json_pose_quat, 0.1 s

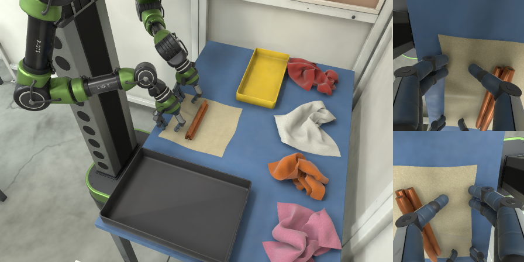R 296 -124 19, 0 0 -100, -100 0 0, 30, tips 0 -24 145, 12 23 147, -12 23 147. L 298 41 19, 0 0 -100, 100 0 0, 30, tips 0 24 145, 12 -23 146, -12 -23 146. Base. Camera 672 -813 892, -24 61 -75, 93 37 0
{"right": {"position": [0.296, -0.124, 0.019], "rotation": [0.002, -0.706, 0.708, 0.001], "gripper": 0.030, "thumb": [0.000, -0.024, 0.145], "index": [0.012, 0.023, 0.147], "middle": [-0.012, 0.023, 0.147]}, "left": {"position": [0.298, 0.041, 0.019], "rotation": [0.001, -0.708, -0.706, 0.002], "gripper": 0.030, "thumb": [0.000, 0.024, 0.145], "index": [0.012, -0.023, 0.146], "middle": [-0.012, -0.023, 0.146]}, "base": [0.000, 0.000, 0.000]}

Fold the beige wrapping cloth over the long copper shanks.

{"right": {"position": [0.296, -0.124, 0.015], "gripper": 0.031, "index": [0.012, 0.024, 0.147], "middle": [-0.012, 0.024, 0.147]}, "left": {"position": [0.299, 0.041, 0.015]}}
